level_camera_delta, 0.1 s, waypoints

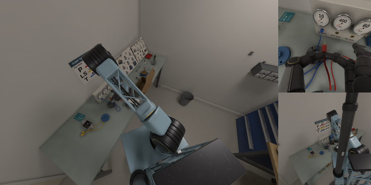R -310 896 589, -70 68 20, 26 -1 96, 1, tips 0 -15 158, 30 95 176, 0 9 161, -30 95 176. Base. Camera 987, 0 80 60, 100 0 0

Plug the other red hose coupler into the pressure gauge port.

R482522537500518500499t500511493i500500500m500480487r500500500 B500500500
